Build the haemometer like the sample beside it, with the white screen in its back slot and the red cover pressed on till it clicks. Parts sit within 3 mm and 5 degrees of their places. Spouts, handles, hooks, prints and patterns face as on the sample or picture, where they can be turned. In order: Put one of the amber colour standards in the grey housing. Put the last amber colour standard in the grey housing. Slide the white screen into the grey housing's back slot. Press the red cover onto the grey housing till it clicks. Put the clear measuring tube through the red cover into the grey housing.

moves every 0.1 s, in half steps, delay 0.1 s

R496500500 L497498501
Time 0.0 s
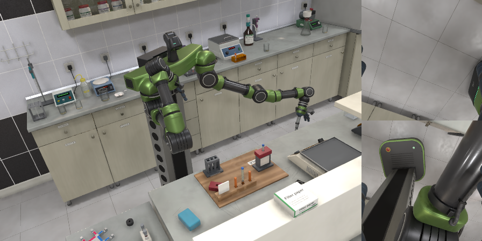C530 R471673585504600496433500425126t500425646i512574647m488574647e473686526 L675804703508600500427505432126t500575645i512426647m488426647e599734706

R496498500 L497494501
R496492500e504496502 L497488501e503490499
R497484501e504488502 L496480500e501482498
R497474501e505478503 L496472498e501470498
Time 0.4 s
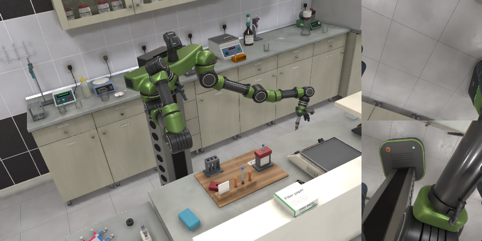C530 R471672585504600496433500425126t500425646i512574647m488574647e473685526 L675803703508600500427505432126t500575645i512426647m488426647e599733706

R497464501e505468503 L496462498e501460498
R496456500e504460502 L498454499e503452499
R496446500e504450502 L497444501e501452498
R496440500e504444502 L497438501e500452500
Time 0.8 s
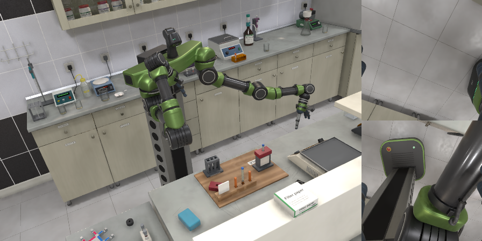C530 R471665585504600496433500425126t500425646i512574647m488574647e473678527 L675796703508600500427505432126t500575645i512426647m488426647e599727706

R496440500e504444502 L496438500e498452499
R496444500e504450502 L496442500e501448498
R496448500e504454502 L496446500e501446498
R496450500e504454502 L497446501e503444499
